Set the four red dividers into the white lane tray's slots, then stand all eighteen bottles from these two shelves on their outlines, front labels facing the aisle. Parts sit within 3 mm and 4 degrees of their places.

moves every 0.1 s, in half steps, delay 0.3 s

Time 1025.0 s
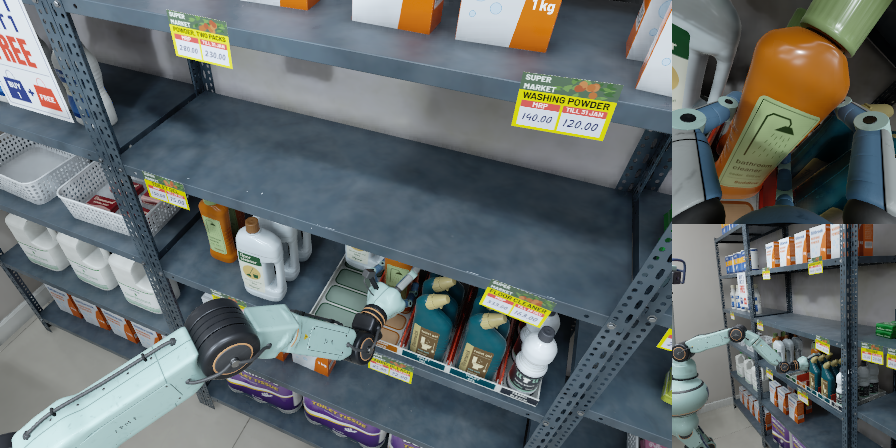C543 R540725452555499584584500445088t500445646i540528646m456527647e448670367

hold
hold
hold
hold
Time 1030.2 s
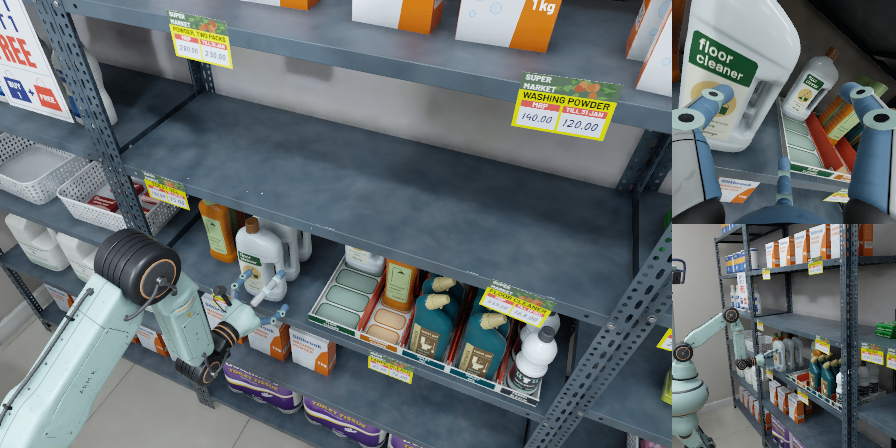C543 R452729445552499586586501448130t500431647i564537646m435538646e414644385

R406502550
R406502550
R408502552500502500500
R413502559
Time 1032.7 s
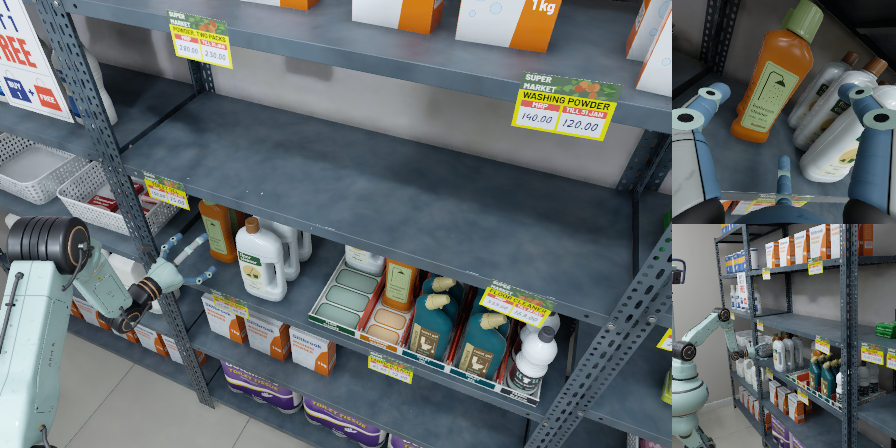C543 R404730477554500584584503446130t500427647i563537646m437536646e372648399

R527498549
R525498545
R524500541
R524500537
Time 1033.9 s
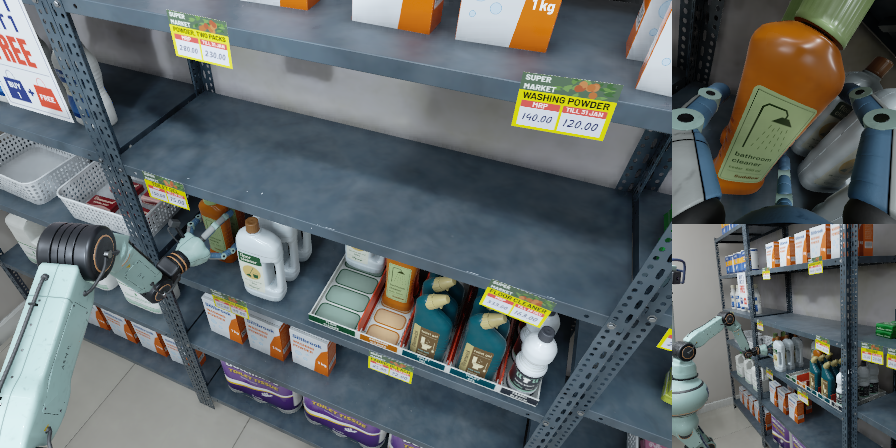C543 R416730498555500584584503445130t500427647i563537646m437536646e380655402

Rt500516502i484491502m516491502
Rt500516502i484491502m516491502
Rt500514500i486492500m514492500
Rt500514500i489493499m511493499
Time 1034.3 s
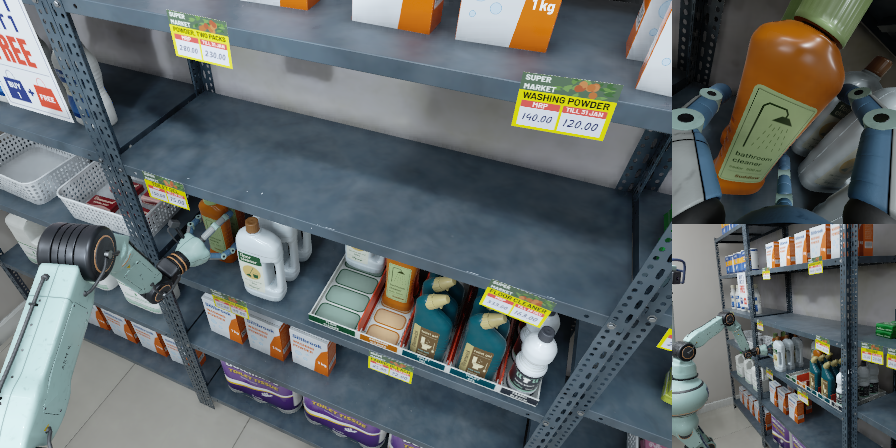C543 R416730498555499584584503446121t500431647i559534647m441534646e380656403

Rt500517499i489491498m511491498
Rt500522499i488488498m512488498
Rt500527498i488485498m513485498
Rt500532497i487482497m514482497
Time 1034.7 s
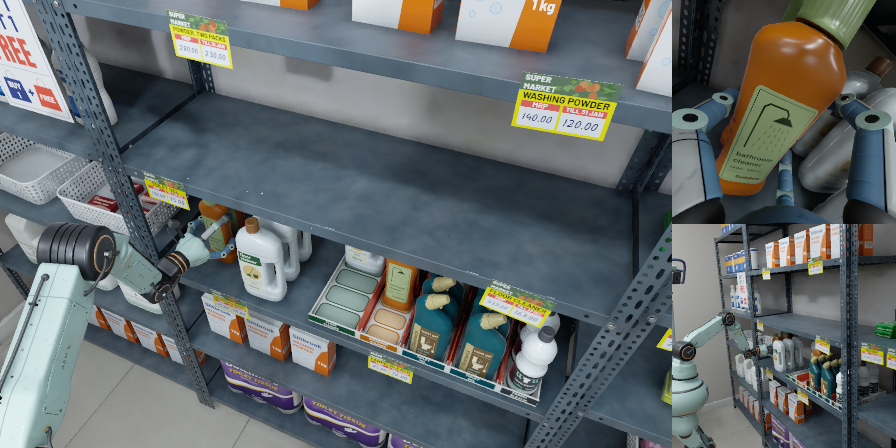C543 R416730498555499584584503446096t500440648i546529647m454529647e380656403

Rt500534496i486479497m514479497
hold
hold
R500498500
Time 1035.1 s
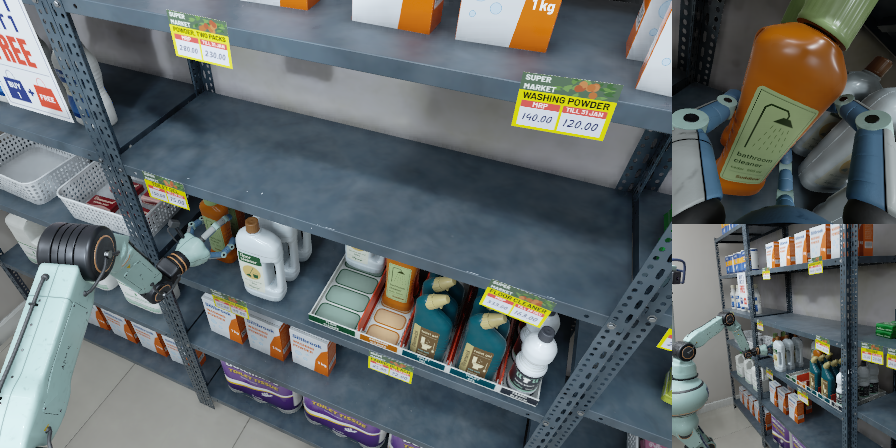C543 R416730498555499584584503445093t500442648i544528647m456528647e380656403

R500494500
R500490500
R498486500
R496482498502500498500t500513498i498495500m503496500
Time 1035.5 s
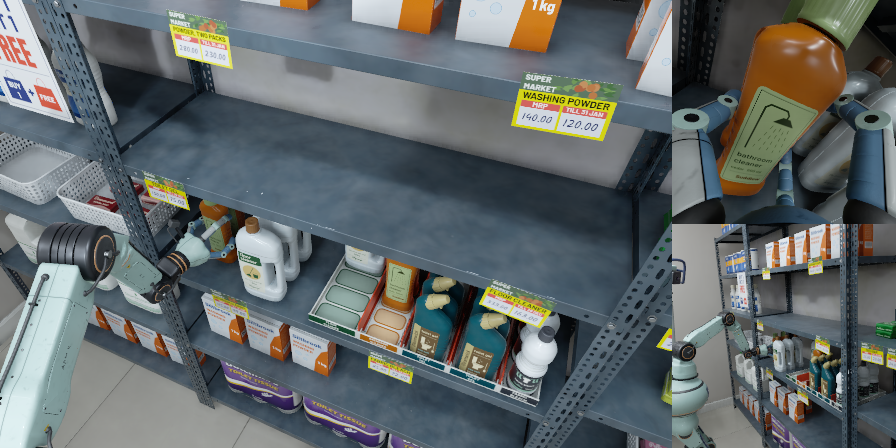C543 R416730498555499584584503445092t500442648i544528647m456528647e380656403

R496482498t500520497i498492500m505493500
R498486498500500498500t500523496i497489499m508489499
Rt500529495i496483498m511484498
Rt500534494i494478497m513480497
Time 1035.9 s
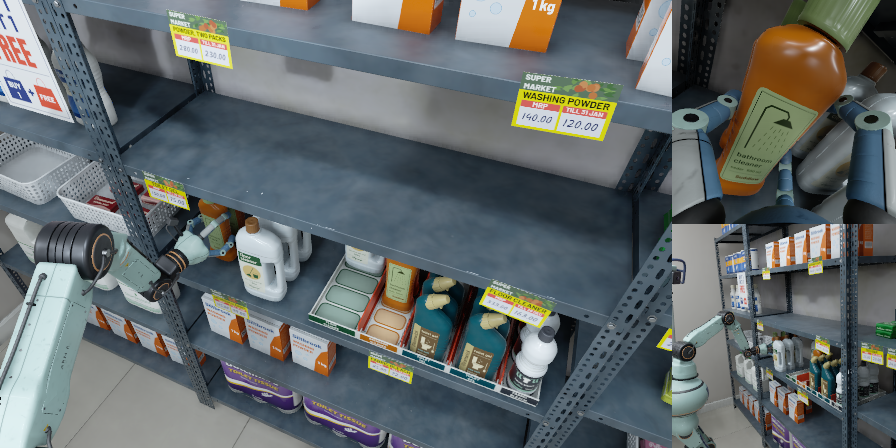C543 R416728498555498584584503445092t500442648i543528647m455528647e380654402

Ri491477497m513476497
R500496496
R502494478
R505490454
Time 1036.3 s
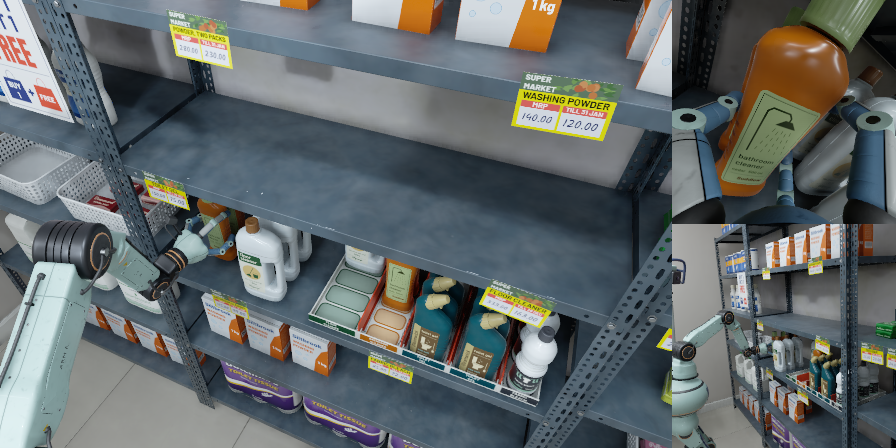C543 R416726498555498584584502445092t500444646i544530646m455530646e380653401

R508490428
R510488413
R515490403
R519490397502500500500
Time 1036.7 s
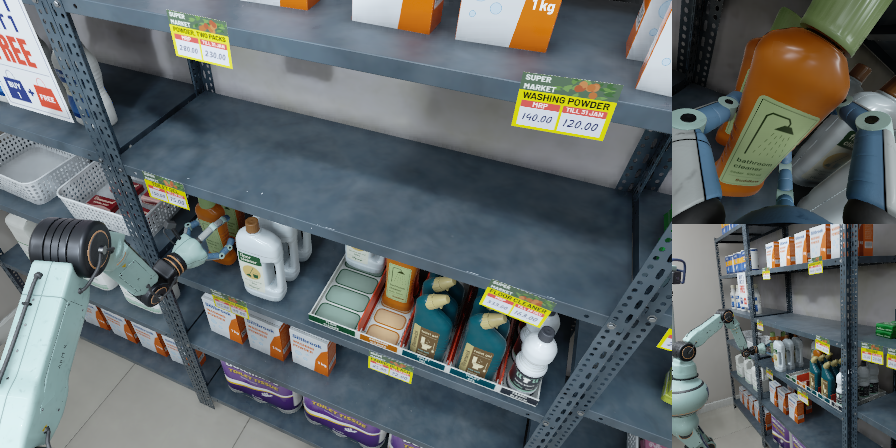C543 R416725491554498584584502446089t500445646i542529646m456528647e380650400

R527490402
R536490411500500500500
R551490423500500500500
R564490435
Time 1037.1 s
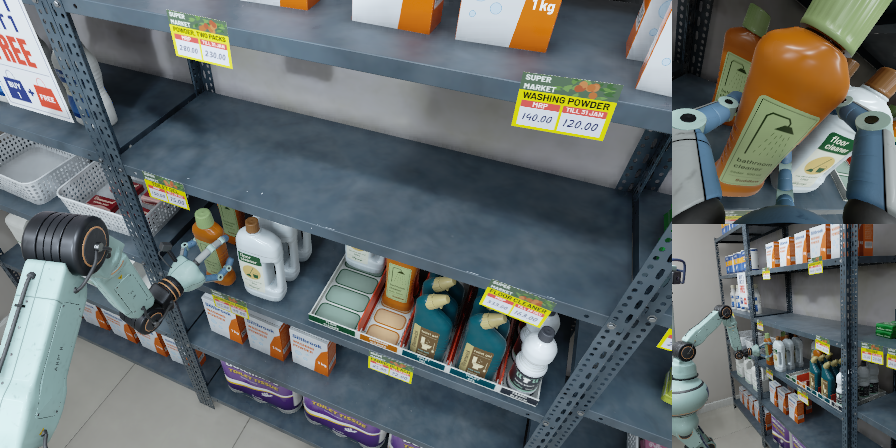C543 R419723470554498584584503446089t500445646i542529646m456528647e383642395

R579488442500500500500
R590486448
R596486454
R599486461
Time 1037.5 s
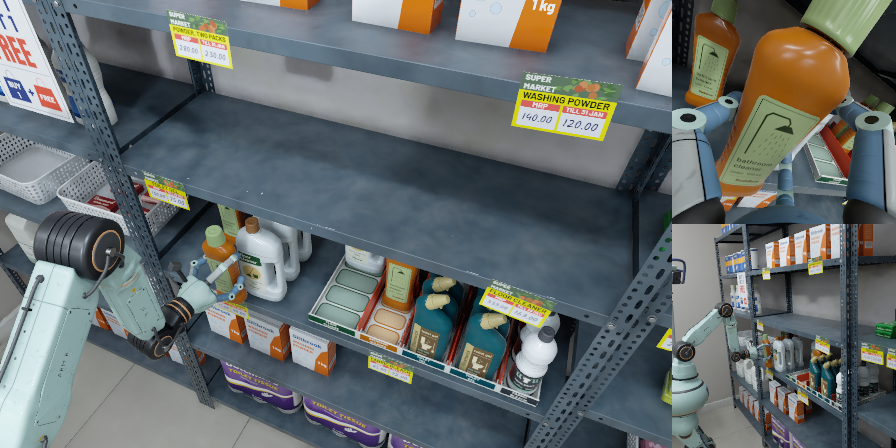C543 R431722453553498584585502447089t500445646i542529646m456528647e393638389

R598486466
R598486472500498500500
R599486477
R603486481
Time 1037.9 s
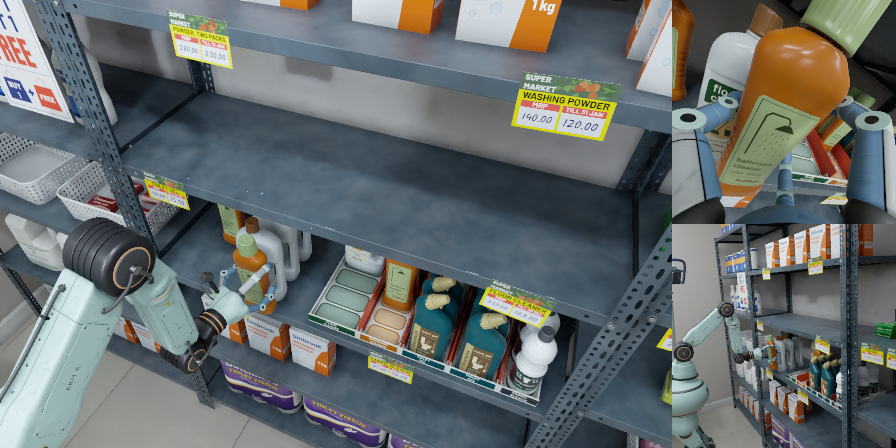C543 R450719445553498585585502447089t500445646i542529646m456528647e408635381

R602484483
R604484483
R604486485
R602486485
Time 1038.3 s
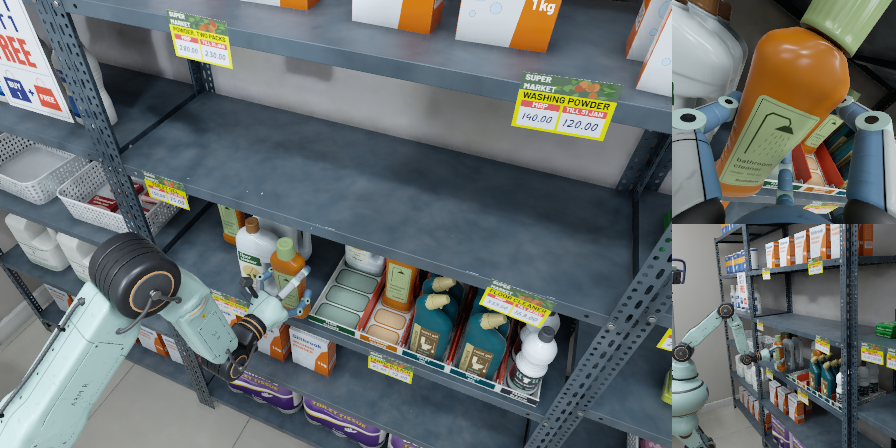C543 R475716439552498585585501448089t500445646i542529646m456528647e421635371

R596486486
R590488488
R586490489
R580494489
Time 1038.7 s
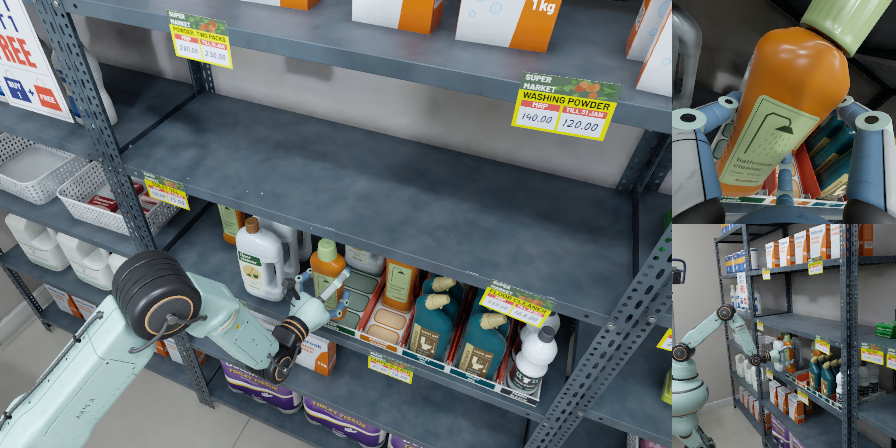C543 R498713436552498585585501448089t500445646i542529646m456528647e431637364

R576500490
R571508492
R561516495
R552526500
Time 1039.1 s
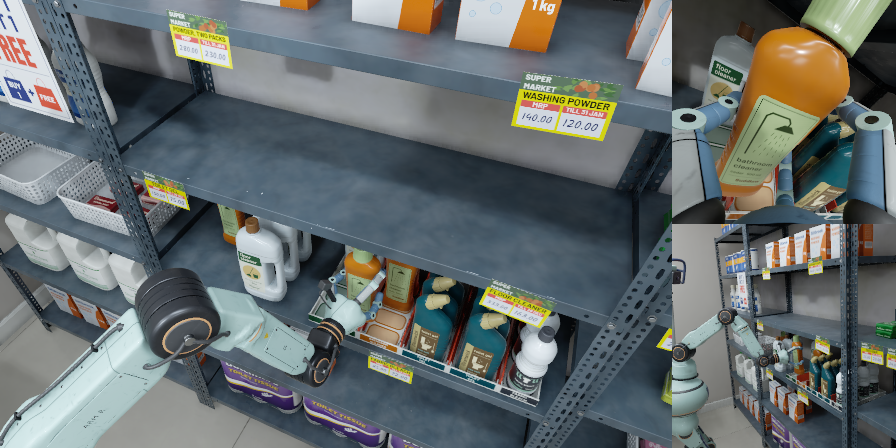C543 R517712433552498585585501448089t500445646i542529646m456528647e438642359

R537536514
R525542527
R515540532
R509530525
